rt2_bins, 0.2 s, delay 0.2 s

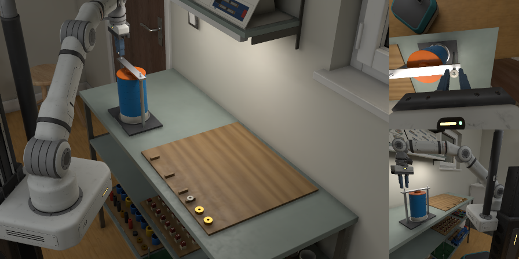R 19 687 277, 0 1 -100, -70 71 1, 21. Base. Camera 764 -1030 1099, -20 81 -54, 97 25 0

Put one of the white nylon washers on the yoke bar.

0 128 127 125 128 128 128 254 128 128 128
